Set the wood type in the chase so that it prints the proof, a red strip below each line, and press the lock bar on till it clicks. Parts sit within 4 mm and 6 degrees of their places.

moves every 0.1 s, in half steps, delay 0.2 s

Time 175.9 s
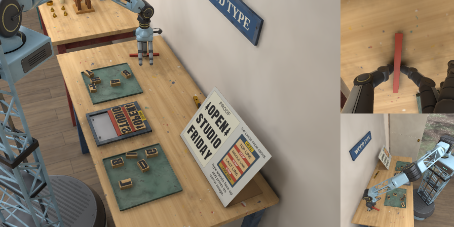C545 R478813692500600499514499401015t500479676i530624657m500517678r470624657e403678635

Ri500492506r500492506
Ri500493506m500495499r500492506
Ri500493505r500493505
hold
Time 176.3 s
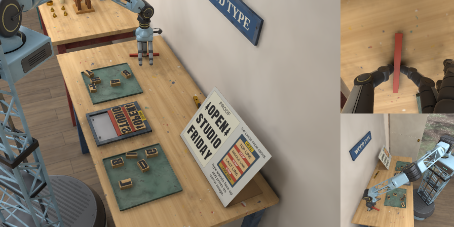C545 R478813692500600499514499401013t500480676i530616664m500516678r470615664e403678635

Ri500498501
R500498497i500499501
R500486497e491494506
R500470500
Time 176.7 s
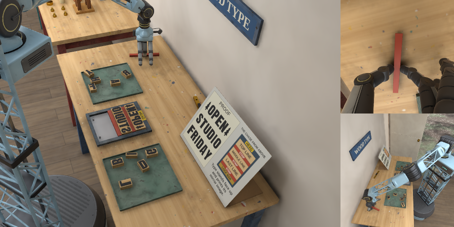C545 R478813691500600499514499401013t500480676i530612667m500516678r470611667e403678635

R498442499
R497426490498502499500
R490440460499510502500
R481470428499518502500
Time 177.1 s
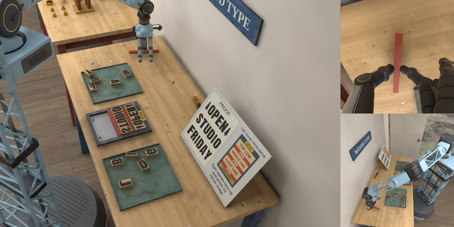C545 R477801690501600499513499401013t500480676i530611668m500517678r470611667e399668637

R476490405499524502500e466444509
R470496396499526502500
R469498390499526502500
R471500389498528503500e488452499
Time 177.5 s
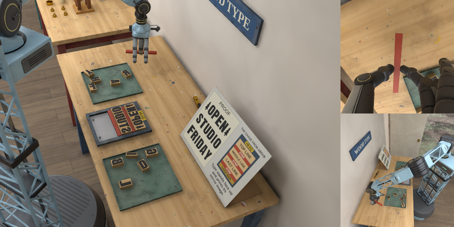C545 R472799672499600499498499400013t500480676i530611668m500517678r470611667e392654639

R471502389498528503500e494462498
R469500390498526503500e501462496
R469498390499526502500
R471500389499528502500
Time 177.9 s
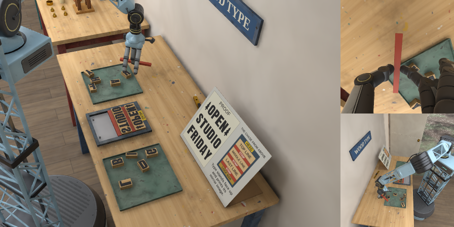C545 R465799645497600500475499403013t500480676i530611668m500517678r470611667e392644638

R471502389498528503500e520470490
R469500390498526503500e523476489
R467500391500526503500e530476487
R469500390500528503500e536478485
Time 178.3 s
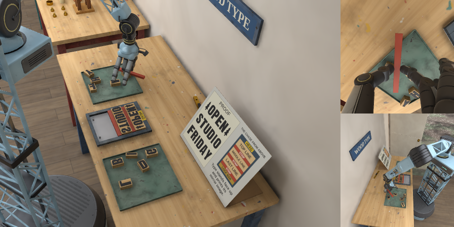C545 R459799625496600501458499409013t500480676i530611668m500517678r470611667e396636636

R471502389499528502500e535490486
R471500391499526502500e535496486
R469500390500526503500e536502489
R469500390500526503500e538512489
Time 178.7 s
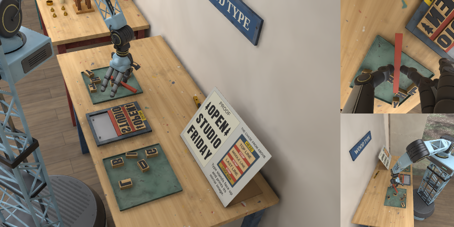C545 R452799598496600503438499421013t500480676i530611668m500517678r470611667e404633633

R471500389500526503500e541520488
R469500390500526503500e541528488
R469502390499528502500e546534485
R469500390499528502500e552538481
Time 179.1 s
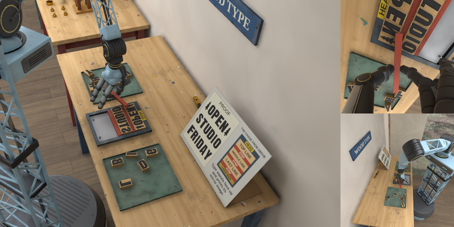C545 R446799574495600504424499435013t500480676i530611668m500517678r470611667e413637630

R469500390500526503500e559544477
R470502393502526501500e566548472
R473504403502524501500e567550467
R478506419502520501500e557548470
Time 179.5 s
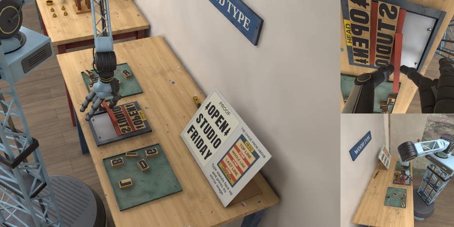C545 R440800554495600506414499450013t500480676i530611668m500517678r470611667e425646626

R487516450500512500500
R492524477
R496520495
R498514499499500502500
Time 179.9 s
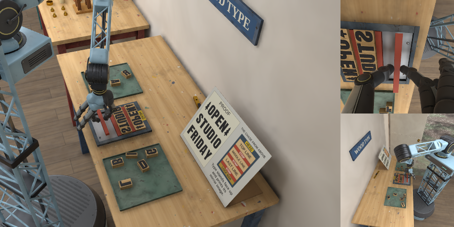C545 R437803542496600507409499459013t500480676i530611668m500517678r470611667e433656621

R502510501
R502508501
hold
R500502500
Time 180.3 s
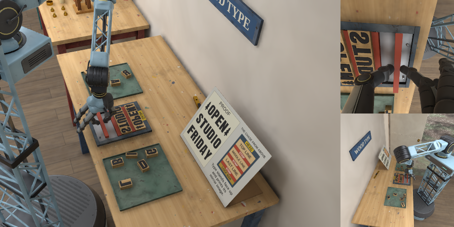C545 R437806542495600507409498459013t500480676i530611668m500517678r470611667e434658621

hold
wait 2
R499502502
R500506503
R500510503
